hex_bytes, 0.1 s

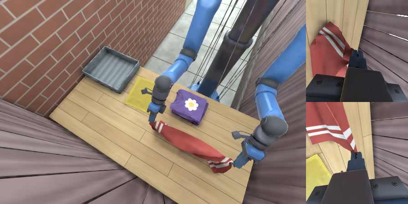R -29 722 226, -26 85 -47, -42 -53 -74, 2. L 350 690 11, -32 77 -55, -38 -64 -67, 2. Base. Camera 977, -3 91 41, 100 3 0

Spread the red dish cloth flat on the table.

7FA810839800800800F1980280C845811800800F67800800800
